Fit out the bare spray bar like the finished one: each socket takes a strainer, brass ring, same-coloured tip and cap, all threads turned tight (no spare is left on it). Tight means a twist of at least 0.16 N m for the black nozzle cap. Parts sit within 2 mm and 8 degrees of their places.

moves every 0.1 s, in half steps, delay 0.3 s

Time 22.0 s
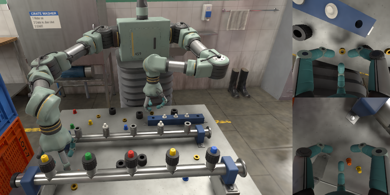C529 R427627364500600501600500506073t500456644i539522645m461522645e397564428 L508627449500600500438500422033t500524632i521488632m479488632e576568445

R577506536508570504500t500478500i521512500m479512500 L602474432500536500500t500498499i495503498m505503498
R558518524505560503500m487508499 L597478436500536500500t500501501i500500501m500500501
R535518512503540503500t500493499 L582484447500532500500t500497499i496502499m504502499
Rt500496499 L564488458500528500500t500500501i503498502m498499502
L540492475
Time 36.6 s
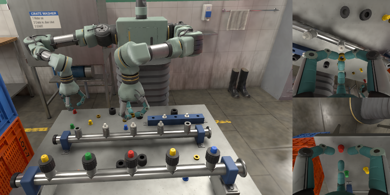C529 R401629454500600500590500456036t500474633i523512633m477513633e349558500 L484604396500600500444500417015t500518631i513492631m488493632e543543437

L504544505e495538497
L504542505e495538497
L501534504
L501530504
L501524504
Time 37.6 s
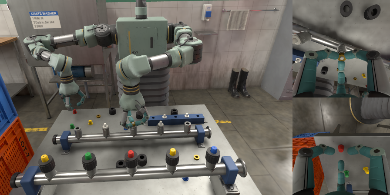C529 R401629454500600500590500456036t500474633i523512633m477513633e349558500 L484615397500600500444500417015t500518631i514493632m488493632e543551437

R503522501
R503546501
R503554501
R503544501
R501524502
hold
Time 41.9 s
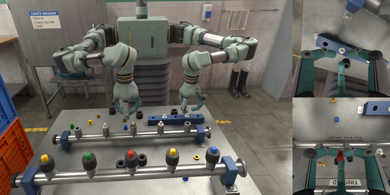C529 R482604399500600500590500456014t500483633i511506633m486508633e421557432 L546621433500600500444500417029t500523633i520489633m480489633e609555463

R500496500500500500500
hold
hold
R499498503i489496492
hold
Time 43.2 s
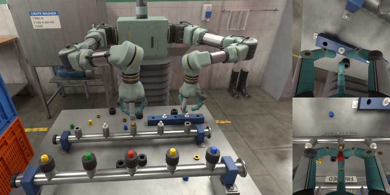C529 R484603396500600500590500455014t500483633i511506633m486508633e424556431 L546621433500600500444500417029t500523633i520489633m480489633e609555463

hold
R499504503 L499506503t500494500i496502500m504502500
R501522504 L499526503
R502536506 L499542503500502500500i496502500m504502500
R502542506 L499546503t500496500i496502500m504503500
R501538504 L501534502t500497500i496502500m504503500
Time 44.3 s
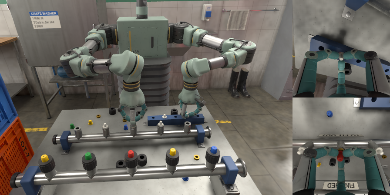C529 R485611397500600500590500456014t500483633i511506633m486508633e425561432 L546629433500600500444500417010t500513633i511494633m489494633e609560463

L498492501t500498498i496502497m504502497
L498474501t500495496i492504493m508505493
L498450501t500492495i489506491m511506491
L498418501m510506492
Rt500508494i489496493m511493491 L497396490
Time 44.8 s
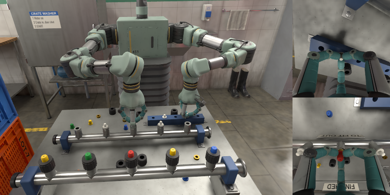C529 R485612397500600500590500455014t500483633i511506633m486508633e424562432 L546627433500600500444500417006t500511632i510495632m491495632e609559463

L492380467t500494496
L486380435
L477396402
L473420381
L470446373
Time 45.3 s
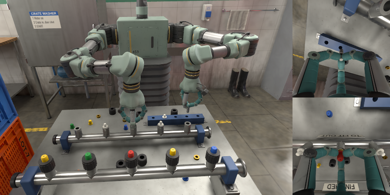C529 R485612397500600500590500455014t500483633i511506633m486508633e424562432 L545607427500600500444500417005t500510632i509495632m491495632e608548461

L473466381
L479480400
L485488425
L490492457
hold
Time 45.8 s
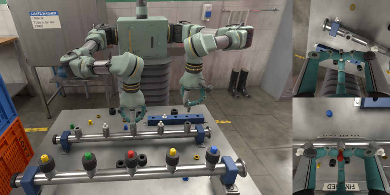C529 R485612397500600500590500456014t500483633i511506633m486508632e424562432 L540599406500600501444501417005t500511632i509495632m491495632e594540451

hold
hold
hold
L499518503
L499538503
L499546503
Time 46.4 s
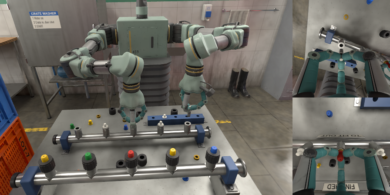C529 R485612397500600500590500455014t500483633i511506633m486508633e424562432 L539598400500600500444500417005t500510632i509495632m491495632e590539449

L501542502
L499534503
L499528503
L499532503
L499536503
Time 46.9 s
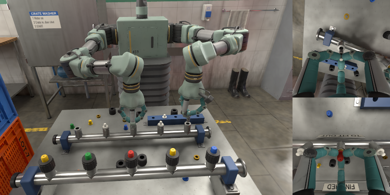C529 R485612397500600500590500455014t500483633i511506633m486508633e424562432 L539606400500600500444500417005t500510632i509495632m491495632e590544449

L499538503
L499534503
L499524503
hold
hold
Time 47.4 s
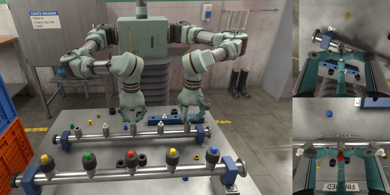C529 R485612397500600500590500455014t500483633i511506633m486508632e424562432 L539613400500600500444500417005t500510632i509495632m491495632e590548449

Ri489497493
Li491506493
hold
Rt500506496i491498495m509494494 Lt500495497i493505495m507504495
Rt500502499i497499499m503498498 L501498502500498500500t500498499i497502498m503501498
Rt500499500i501500500m499500500 Lt500501500i500499500m499500500
Rt500498500i502501500m498501500 Lt500502500i502499500m498499500
Rt500496500i503502500m497502500 Lt500503500i503498500m497498500
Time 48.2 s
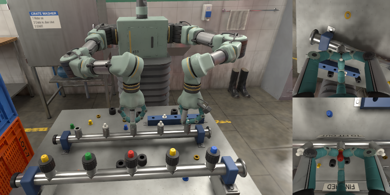C529 R485612397500600500590500455014t500483633i511506633m486508633e424562432 L539614400500600500444500417005t500511632i510495632m491495632e590549449

Rt500494500i507504500m495503500 Lt500504500i504498500m497498500
R501494502t500490500i512507500m491505500 L499494503t500513500i511494500m489493500
R499476503i510506500 L499478503t500517502i512493501m487493501
R499452503t500495500 L498454501499496498500
R496416508m498502500 L500422494499494498500t500505500
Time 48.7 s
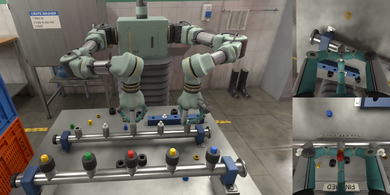C529 R485612397500600500590500455024t500478633i516509633m482510632e424562432 L539615400500600500445500417013t500515632i513493632m488493632e590549449

R492394521500498500500 L504404480500492500500
R478402557500490500500 L512430446500490500500t500498499
R463438596500478500500 L520476412500490500500
R453502622500464500500 L525542393500488500500
R449560630500452500500 L524592396500490500500
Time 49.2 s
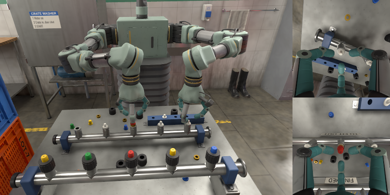C529 R484600398500600500590500456040t500472633i524514633m476514633e423552431 L540604398500600500447500415041t500529633i524487633m476486633e589542448

R450604627500444500500 L520624418497488499500
R455626621502440499500 L517630440497490499500
R461630609502440499500 L512616465497490499500
R467626594502442499500 L507594481
R475608573502448499500 L505560494
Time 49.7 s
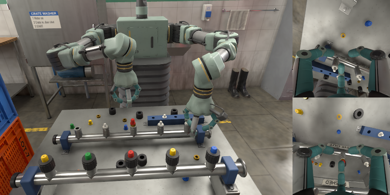C529 R475608422500600499599500485040t500472633i524514633m476514633e407561436 L544617378500600501454501411040t500528632i524486633m476486633e575551442

R483588552500456500500 L500530500498498501500
R491556532500470500500 L501510502
hold
hold
hold
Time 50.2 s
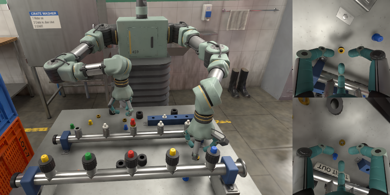C529 R470627435500600500599500517040t500472633i524514633m476514633e400574442 L545630376500600500457500410040t500528632i524486633m476486633e571559441

hold
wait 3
R503496501 L502496506
hold
hold
hold
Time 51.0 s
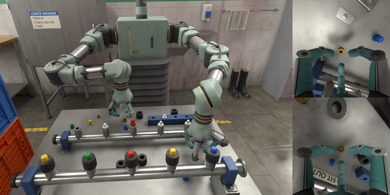C529 R470630436500600500598500522040t500472633i524514633m476514633e400574442 L545630376500600500457500410040t500528632i524486633m476486633e571559441

hold
R500524500t500507500i495497500m504497500 L501522504t500495500i495502500m505502500
R500548500 L501546504
R501556502m504497500 L499556504i495502500m505502500
R501546502t500503500i495497500m504498500 L499546504t500497500i495503499m505503499
R499526503t500502500i495497500m504498500 Li495503500m505503500
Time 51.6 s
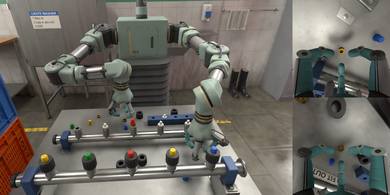C529 R470631436500600500598500521035t500475633i522513633m478513633e400576442 L545631376500600500457500410036t500525632i522487633m477487633e571560441

Rt500502500i495497500m504498500 L499510504t500497500
Rt500503500i495497500m504498500 Lt500497500i496503500m504503500
Rt500504500i496498500m504498500 Lt500496500i496503500m504503500
Ri496498500m504498500 Lt500496500i496502500m504502500
Rt500499500i499500500m501500500 Lt500501500i500500501m500500501
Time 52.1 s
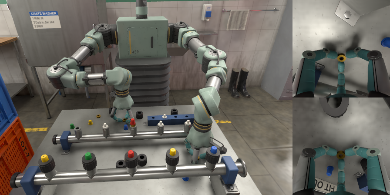C529 R470638436500600500598500522022t500480632i515509632m483510632e400580444 L545638376500600500457500410022t500521632i515491632m484491632e569564441

Rt500501498i496498497m504497497 Lt500498498i496502497m504502497
R500500500t500505496i492495494m508495494 L501500504500498500500t500495496i493504494m508504494
R499484498t500507496i490494493m510494493 L499482504500494500500t500492495i490506492m510506492e497500497
R497462490 L500456506499490498500i491505494m509505494e505484496
R490438468 L497418511500482500500t500494497e519464500
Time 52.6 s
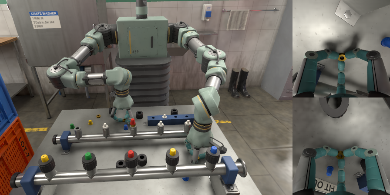C529 R470638436500600500598500522016t500482631i512507631m486508631e400580444 L545638376500600500457500410016t500518632i512493631m487493631e569564441

R480422443 L497386522500478500500
R471410415 L490364547500474500500i491506494
R464402394 L485356572500474500500
R461400378 L478370597500472500500
R459400372 L476394610502474499500
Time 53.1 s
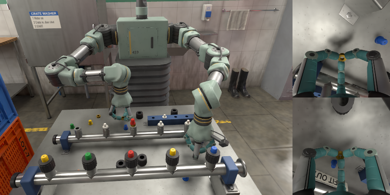C529 R468630430500600500598500522015t500482631i512506631m486508631e399572442 L545627377500600500466500406015t500518631i512493631m487493631e575556442

R461406376 L477428606502476499500
R464416386 L480454590502480499500
R468432407 L486476561
R475446428
R484466455
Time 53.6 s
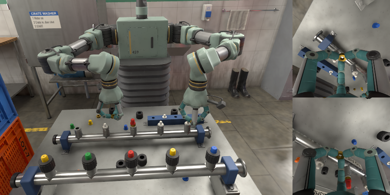C529 R461612407500600500598500522015t500482631i512506631m486508631e399556439 L541605395501600499482499402015t500518631i512493632m487493631e589546448

R493480477
L499496504
hold
hold
hold
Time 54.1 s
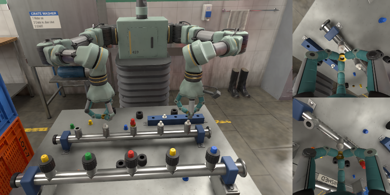C529 R457604395500600500598500522015t500482631i512506631m486508631e401551438 L539604400501600500487500401015t500518631i512493632m487493631e591545449

hold
L501498502
hold
L500500500
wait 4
R499516504i492495494m508494494 L502514506
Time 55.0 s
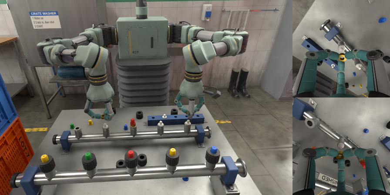C529 R457603395500600500598500522015t500482631i512506631m486508631e401551438 L539604400501600500487500401015t500518631i512493632m487493631e590545449

R500534506 L502532506
R501544508 L502542506
R502542506 L501542504i492507493m508506494
R501536504 L501534504
R501530502 L499530504
R501524502 L499524504
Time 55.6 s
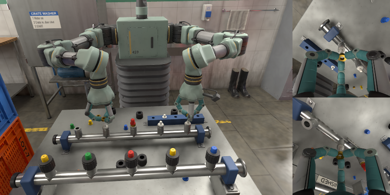C529 R457609395500600500598500521015t500482632i512506631m486508631e401554438 L540609400501600500487500401015t500518631i512493632m487493631e591549449

R501518502 L499518504
L499510503
R501504502
hold
hold
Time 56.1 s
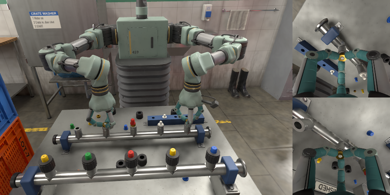C529 R457614395500600500598500522015t500482632i512506631m486508631e401558438 L540614401501600500487500401015t500518632i512493631m487493631e591552449

Rt500505497i494496496m506495496 L501498502500498500500t500495498i494505496m506504496
Rt500502499i498499499m502498499 Lt500498499i498502499m502501499
Rt500499500i501500500m499500500 Lt500501500i501500500m499500500
Rt500498500i502501500m498501500 Lt500502500i502499500m498499500
Rt500496500i503502500m497502500 Lt500504500i503498500m497498500
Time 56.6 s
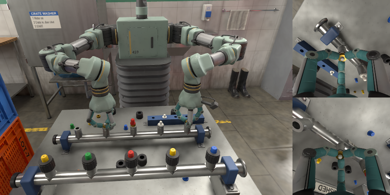C529 R457615395500600500598500521015t500482631i512506631m486508631e401558438 L539615401501600500487500401015t500518632i512493631m487493631e591552449

R501496502t500495500i504502500m496502500 L501496502t500504500i504498500m496498500
R501478502i504502500m497502500 L499478503i504498500m496498500
R503456503t500499500i504503500 L503456503t500501500i504497500m496498500
R516428512t500500501i503503501m498501501 L518428509m497498501
R537412524i503502501m499501501 L538408515t500500501i502498501
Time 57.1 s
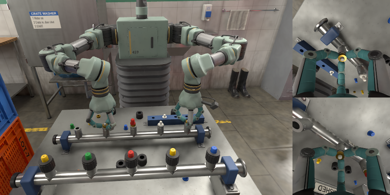C529 R457615395500600500598500521024t500478632i515508631m482510632e401558438 L540615400501600500487500401024t500523632i516491632m484491632e591552449

R573422546 L574404527
R609446566 L607412539
R633484581 L635430547
R645512586 L649448553
R645534586 L647466552
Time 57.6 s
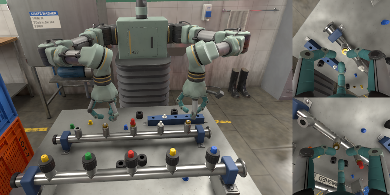C529 R464602399501600500598500521029t500477633i520511632m481511633e406550436 L546601403501600500487500401030t500523633i519489632m480489632e598542454

R643548587 L635478549
R639558586 L612486542
R636564585e626566493 L586492533
R626564579 L553494521
R615562570 L527496512
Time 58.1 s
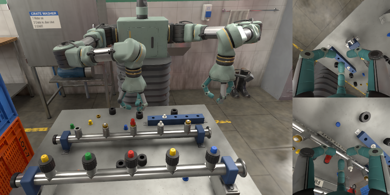C529 R491606415500600500598500521030t500477633i520511632m481511633e426556431 L574592412500600500487500401030t500523633i519489633m480489632e616538471

R594552558 L508496506500500500500
R571540547
R543524530
R522512516
hold
